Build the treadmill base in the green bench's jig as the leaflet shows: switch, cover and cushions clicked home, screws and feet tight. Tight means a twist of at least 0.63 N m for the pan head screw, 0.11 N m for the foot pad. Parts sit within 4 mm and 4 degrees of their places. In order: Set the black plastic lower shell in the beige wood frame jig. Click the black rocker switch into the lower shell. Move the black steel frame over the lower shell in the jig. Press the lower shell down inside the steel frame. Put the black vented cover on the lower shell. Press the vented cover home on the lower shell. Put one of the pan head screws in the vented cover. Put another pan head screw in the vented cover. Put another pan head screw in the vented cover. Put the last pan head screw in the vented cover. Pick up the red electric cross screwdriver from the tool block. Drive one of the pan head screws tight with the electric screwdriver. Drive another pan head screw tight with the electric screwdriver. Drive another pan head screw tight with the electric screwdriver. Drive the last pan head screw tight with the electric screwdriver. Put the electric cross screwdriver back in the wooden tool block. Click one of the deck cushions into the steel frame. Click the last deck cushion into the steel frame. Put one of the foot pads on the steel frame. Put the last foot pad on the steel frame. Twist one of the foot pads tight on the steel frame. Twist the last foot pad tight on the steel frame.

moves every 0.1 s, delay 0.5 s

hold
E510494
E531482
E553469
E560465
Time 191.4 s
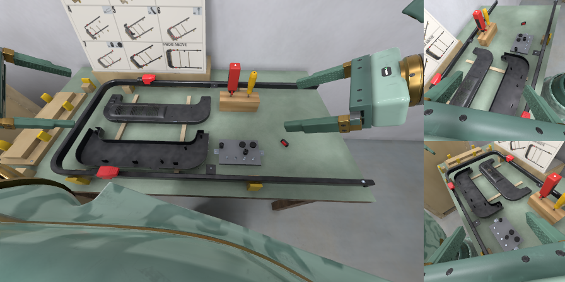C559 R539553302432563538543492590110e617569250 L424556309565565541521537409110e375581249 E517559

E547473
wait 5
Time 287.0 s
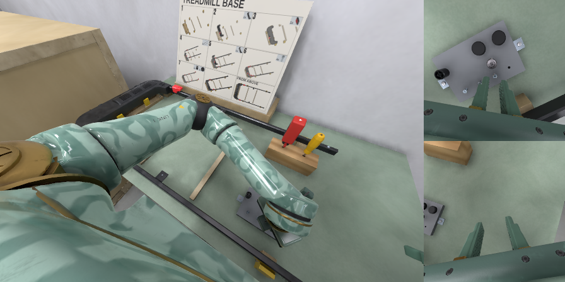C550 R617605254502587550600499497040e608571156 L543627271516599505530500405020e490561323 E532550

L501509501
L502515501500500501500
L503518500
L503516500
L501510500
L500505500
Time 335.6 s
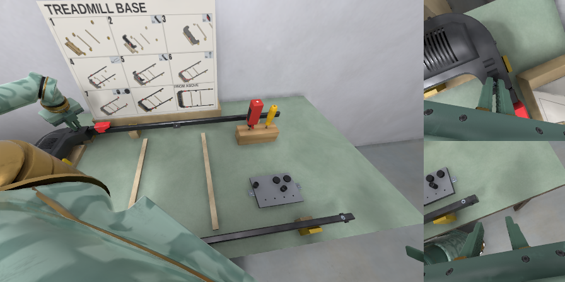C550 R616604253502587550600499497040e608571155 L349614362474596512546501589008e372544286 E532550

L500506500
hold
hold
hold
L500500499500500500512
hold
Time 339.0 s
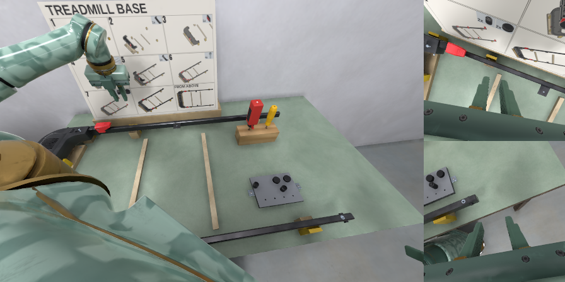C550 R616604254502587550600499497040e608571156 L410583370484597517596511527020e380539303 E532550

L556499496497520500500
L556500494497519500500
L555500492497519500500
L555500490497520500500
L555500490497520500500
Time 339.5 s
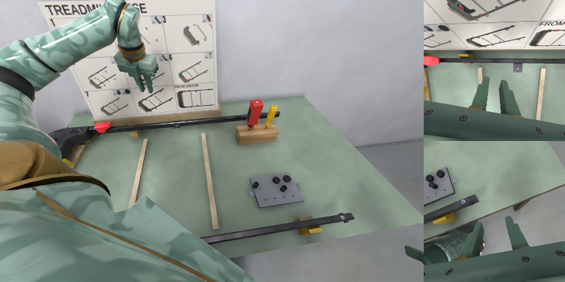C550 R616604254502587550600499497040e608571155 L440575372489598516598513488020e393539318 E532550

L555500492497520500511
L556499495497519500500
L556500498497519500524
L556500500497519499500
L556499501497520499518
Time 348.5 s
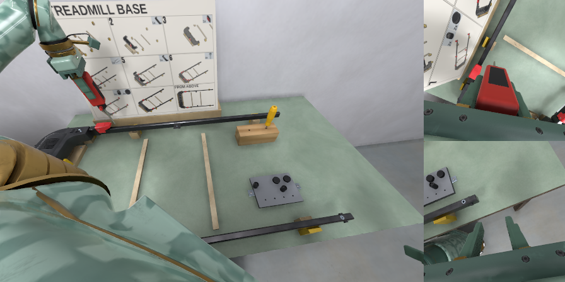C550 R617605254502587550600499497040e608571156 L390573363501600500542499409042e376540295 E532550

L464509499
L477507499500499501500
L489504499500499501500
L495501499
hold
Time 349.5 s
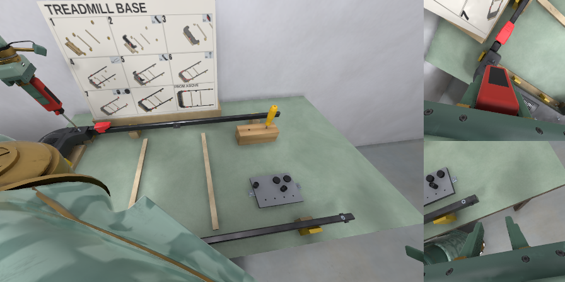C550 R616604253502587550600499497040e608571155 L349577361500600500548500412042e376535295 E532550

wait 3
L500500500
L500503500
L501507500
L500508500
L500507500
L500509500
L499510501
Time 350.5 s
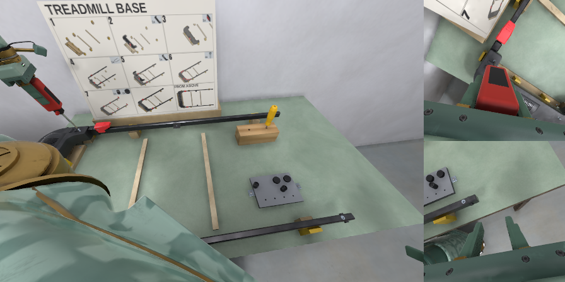C550 R616604253502587550600499497040e608571155 L349577361500600500548500412042e377535296 E532550

hold
hold
L499510501
hold
hold
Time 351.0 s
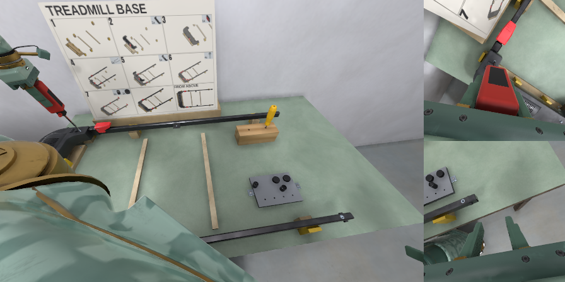C550 R616604254502587550600499497040e607571156 L349579362500600501549501413042e375536296 E532550

hold
L499510501
hold
hold
L499510501
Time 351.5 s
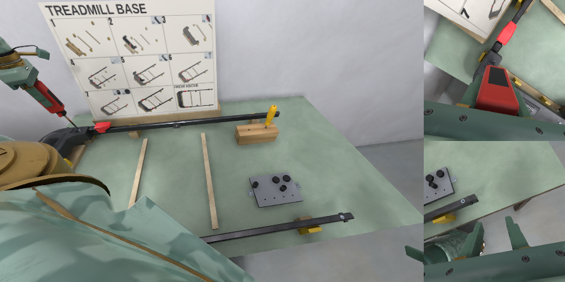C550 R616604254502587550600499497040e607571156 L349580362500600501550501413042e376536296 E532550

hold
hold
L499510501
hold
hold
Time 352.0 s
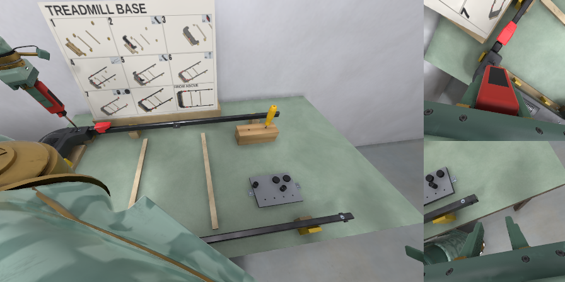C550 R616604254502587550600499497040e607571156 L349580362500600501550500414042e376536296 E532550

L499510501
hold
hold
L499510501
hold
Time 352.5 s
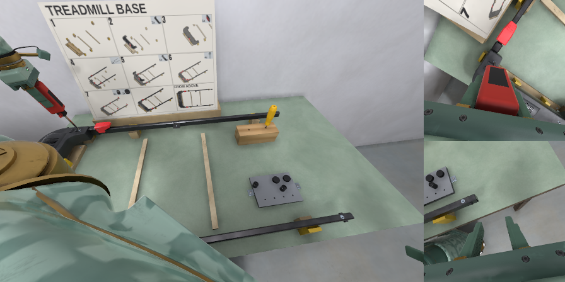C550 R616604254502587550600499497040e607571156 L349580362500600501550500414042e376536296 E532550

hold
L499510501
hold
hold
L499510501
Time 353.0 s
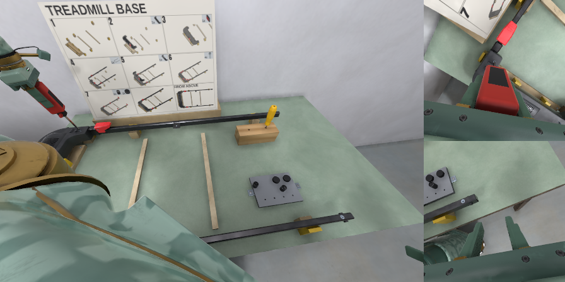C550 R616604254502587550600499497040e607571156 L349580362500600501550500414042e376536296 E532550

hold
hold
hold
hold
hold
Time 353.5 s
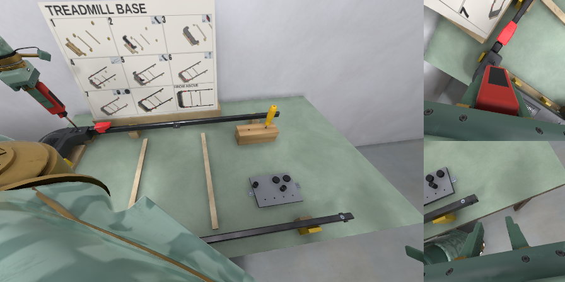C550 R616604254502587550600499497040e607571156 L349581362500600501550500414042e376536296 E532550

hold
hold
hold
hold
L499504501
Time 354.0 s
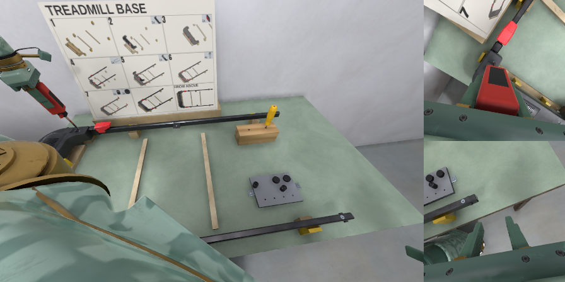C550 R616604254502587550600499497040e607571156 L349581362500600500550500414042e376536296 E532550

L499500501
L500498501500502500500
L500497500500499501500
L500494500
L500491500
L500488500
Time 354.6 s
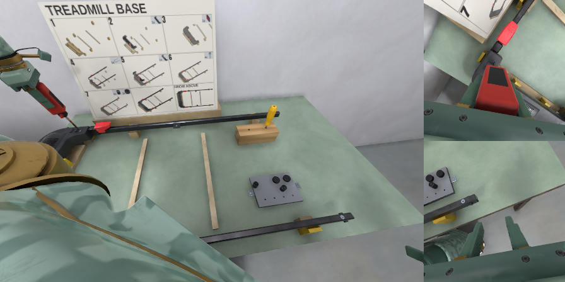C550 R616604254502587550600499497040e608571156 L349581362500600500552500414042e376536296 E532550

L500489499
L501493499
hold
hold
hold
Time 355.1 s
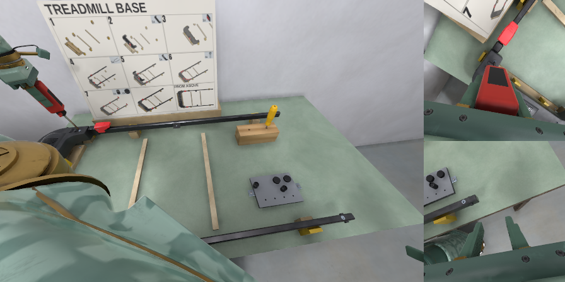C550 R616604253502587550600499497040e608571155 L349579362500600500552500415042e376536295 E532550

L505494499500501500500
L512489498500503500500
L524487497500505500500
L536488495500507500500
L547491494500508499500
L553495493500509499500e495503489
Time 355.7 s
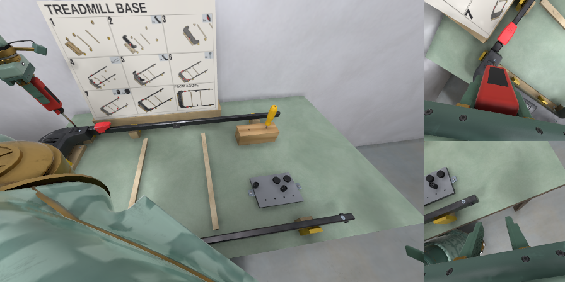C550 R616604253502587550600499497040e608571155 L349577361500600500552500415042e376535296 E532550

L556498493500510499500
L557499494500510499500
L557499493499510499500
L557499493499510500500
L557499493500509500500e504507512
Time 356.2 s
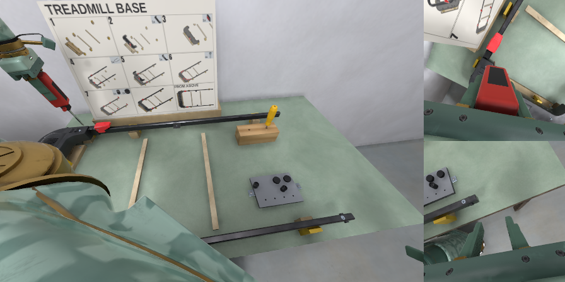C550 R616604253502587550600499497040e608571155 L363572360499600501544501410042e374533290 E532550

L557499494500509499500e506508516
L558498494500510499500
L558499493499510499500
L558499493500510499500
L557499493500510499500
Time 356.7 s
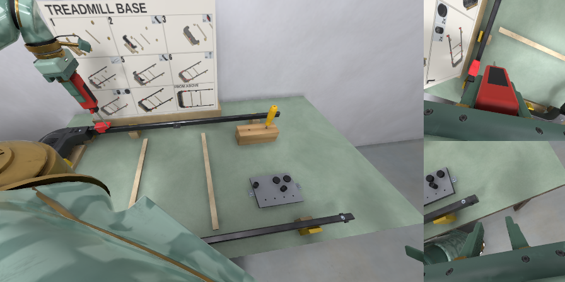C550 R616604254502587550600499497040e608571155 L392572356499600500527500404042e374535289 E532550

L557498493500510500500
L558498493500510500500
L558499494500510499500
L557499494500509499500
L557500493500509499500e534500534
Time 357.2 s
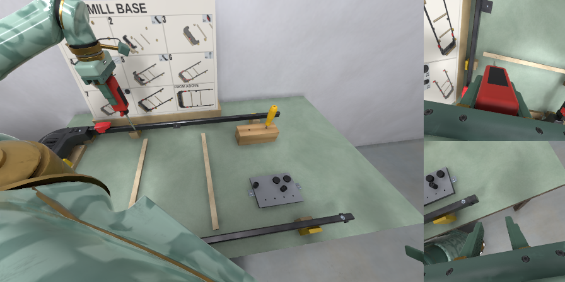C550 R616604254502587550600499497040e608571155 L421572353499600500511500401042e378537299 E532550

L556502493500510500500
L553506494500510500500
L547510494500508499500
L535510496500506499500
L523507497500504499500
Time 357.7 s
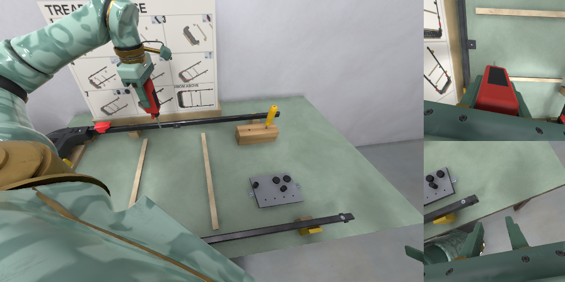C550 R616604254502587550600499497040e608571155 L450572350499600500494500400042e391539316 E532550

L512503498
L504501499500501500500
hold
hold
hold
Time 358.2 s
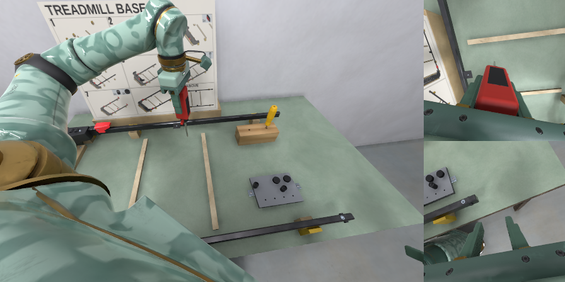C550 R616604254502587550600499497040e608571155 L473576347499600500480500402042e408541329 E532550

B500500504
B499500512
B498499523
B497499533
B496499542
B496499550
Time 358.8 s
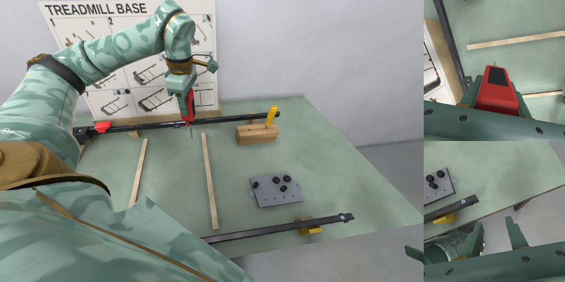C550 R616604254502587550600499497040e608571155 L478578346499600500477500403042e410541331 E532550

B496498558
B495498565
B494498571
L499498499 B493498576
B493498580
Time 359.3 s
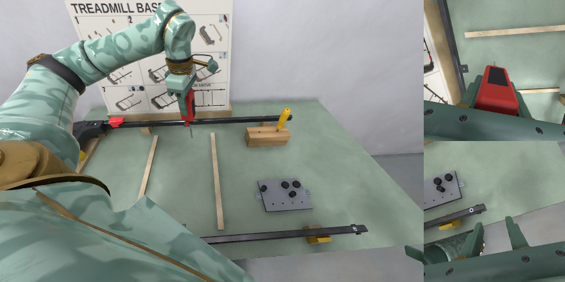C550 R616604254502587550600499497040e608571155 L478577347499600500477500403042e410541331 E532550

B493498584
B494498585
B493497585
B493497584
B493498583
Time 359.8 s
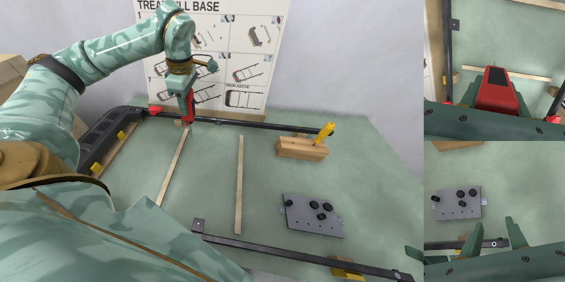C550 R616604254502587550600499497040e608571155 L478577346499600500477500403042e410541331 E532550

B494498580
B494498576
B494498571
B495498564
B495498557
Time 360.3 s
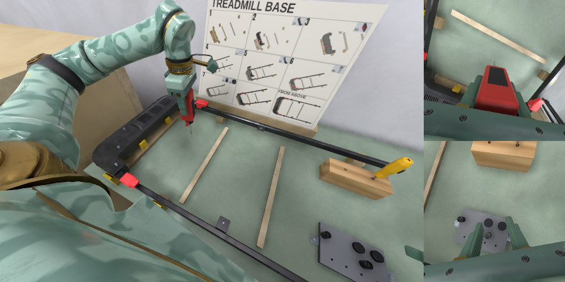C550 R616604254502587550600499497040e608571155 L478577346499600500477500403042e410541331 E532550

B496499549
B497499541
B497499531
B498500521
B499500512
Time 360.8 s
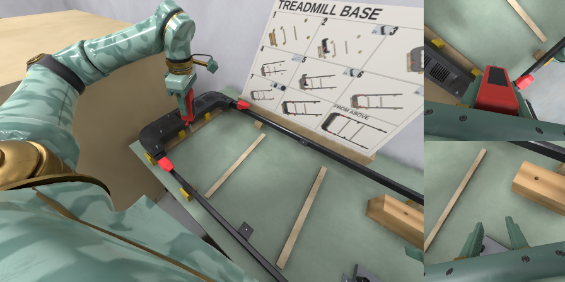C550 R617604254502587550600499497040e608571156 L478577347499600500477500403042e410541331 E532550

hold
hold
hold
hold
hold
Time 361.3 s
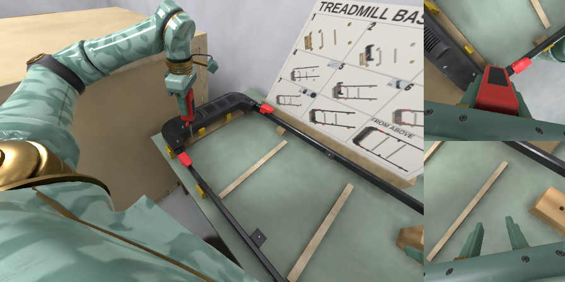C550 R616604254502587550600499497040e608571156 L478577346499600500477500403042e410541330 E532550

L499495506500502500500
L499492513500504500500
L498489525500507500500
L497488536500510500500
L496490545500512500500
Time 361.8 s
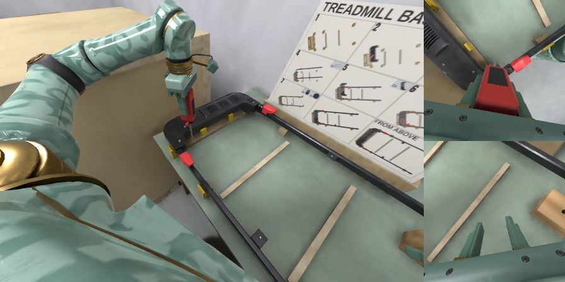C550 R616604254502587550600499497040e608571155 L478577346499600500477500403042e410541331 E532550

L496494550501514500500
L495498552501514500500
L496501551501514500500
L496506548501513500500
L497509542502512500500
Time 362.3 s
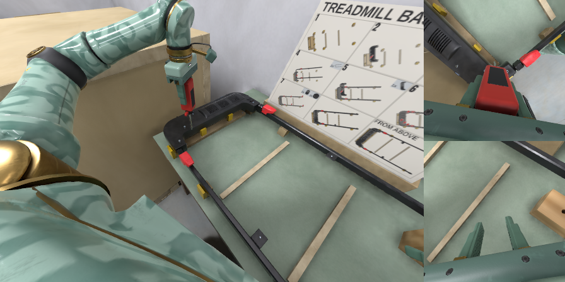C550 R616604254502587550600499497040e608571155 L477574356499600499468499405042e413538332 E532550

L498509530502509500500
L498506519501506500500
L499503509
L500500504501501500500
hold
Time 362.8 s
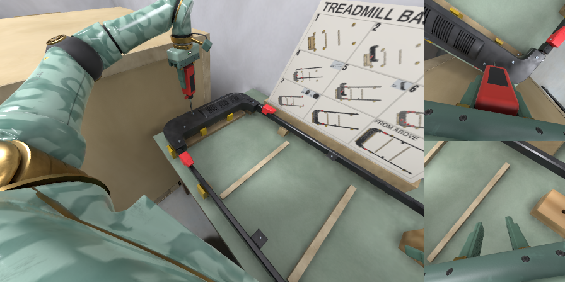C550 R616604254502587550600499497040e608571155 L475575384499600499444499417042e423534336 E532550

hold
L500499499
hold
hold
hold
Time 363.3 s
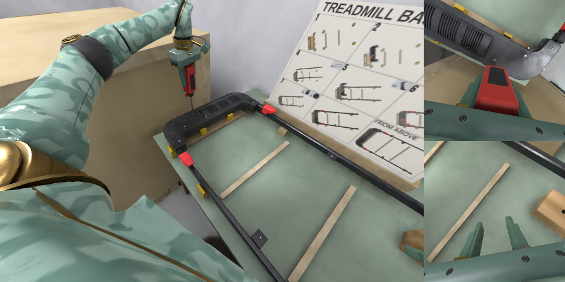C550 R616604254502587550600499497040e608571155 L475578392499600500438500422042e429535337 E532550

hold
L499498499
L498498498
hold
L499498499
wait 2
L501500499
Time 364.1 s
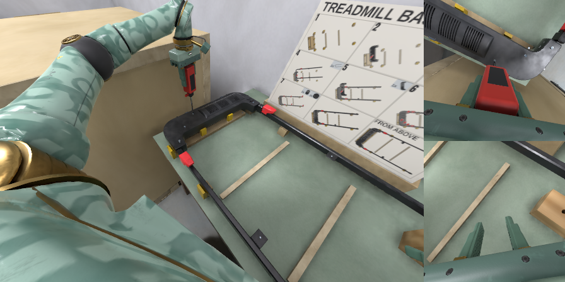C550 R616604254502587550600499497040e608571155 L475578392499600501438500422042e428535337 E532550

L501503499
L501506500
L501508500
L500508499
L500509499
hold
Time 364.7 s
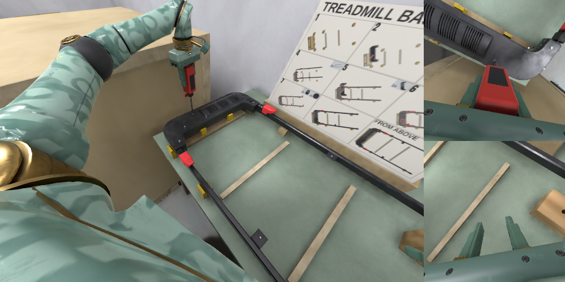C550 R616604254502587550600499497040e608571155 L474578391499600501438500422042e428535337 E532550

L500510501
hold
hold
hold
L499510501
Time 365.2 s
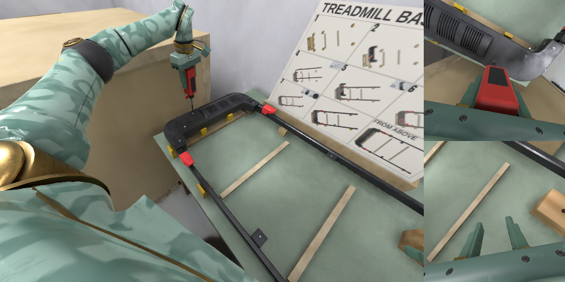C550 R617604254502587550600499497040e608571156 L475580392499600502438501421041e428536338 E532550

hold
L500510501
hold
hold
L500510500
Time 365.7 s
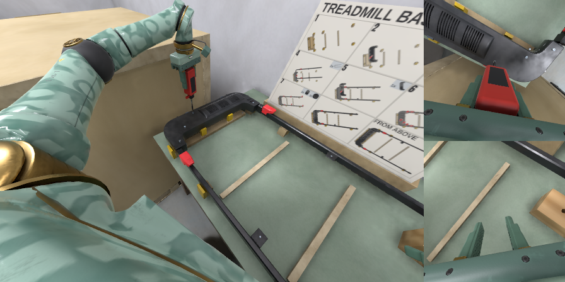C550 R617604254502587550600499497040e608571156 L475580392500600501440501420042e428536338 E532550

hold
L501510500
hold
L501510500
hold
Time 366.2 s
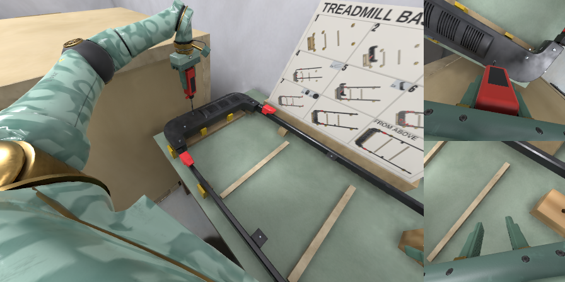C550 R617604254502587550600499497040e608571156 L475580392500600501440501420042e428537338 E532550

L500510501
hold
hold
L501510500
hold
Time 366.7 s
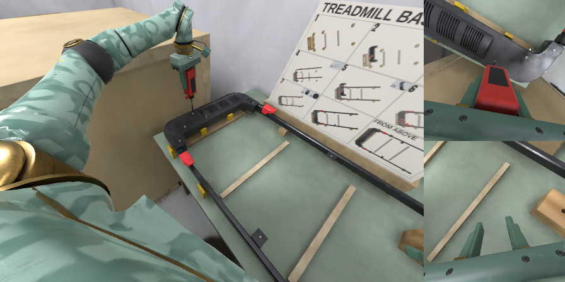C550 R617604254502587550600499497040e608571156 L475581392500600501440501420042e428537338 E532550

L501510500
hold
L500510501
hold
L500510500
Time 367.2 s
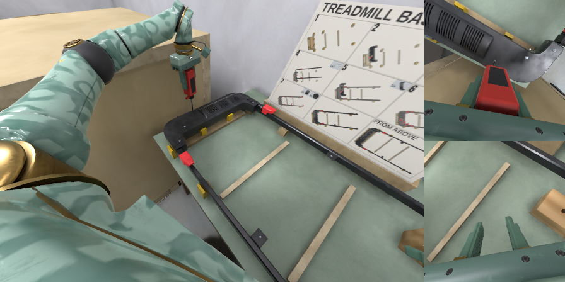C550 R617604254502587550600499497040e608571156 L475581392500600501440501420042e428537338 E532550

L501510500
hold
hold
hold
hold
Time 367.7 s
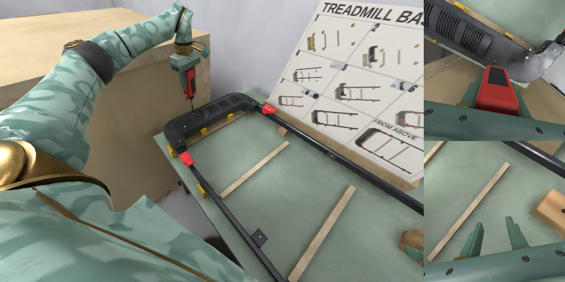C550 R617604254502587550600499497040e608571156 L475581392500600501440501420042e428537338 E532550

hold
hold
hold
hold
hold
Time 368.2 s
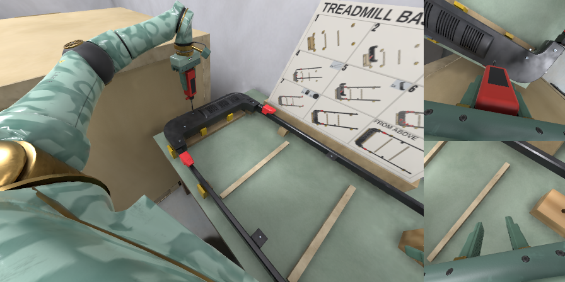C550 R617604254502587550600499497040e608571156 L475582392500600501440501420042e428537338 E532550

hold
hold
L500503500
L500499500
L500498500499502500500
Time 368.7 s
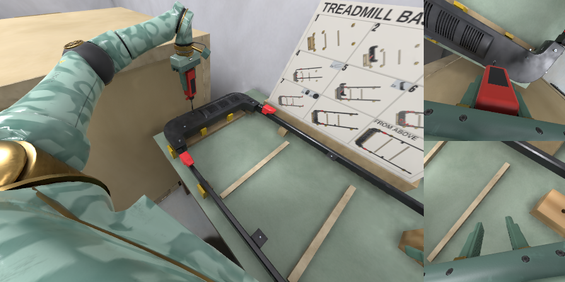C550 R617604254502587550600499497040e608571156 L475582392500600501441501419042e428537338 E532550

L500497500500500500500
L500494500500499500500
L500490499
L500487499
L500488499
L500493500
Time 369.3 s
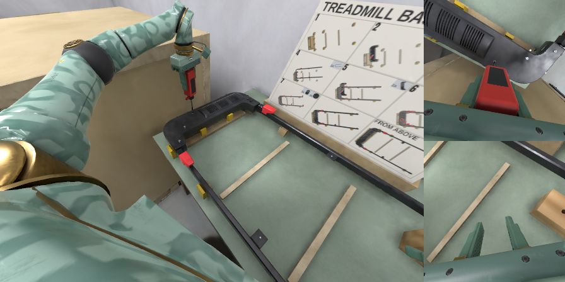C550 R616604254502587550600499497040e608571155 L475582391500600501441500419042e428537337 E532550

hold
hold
hold
L498495492500503500500
L495492483500507500500
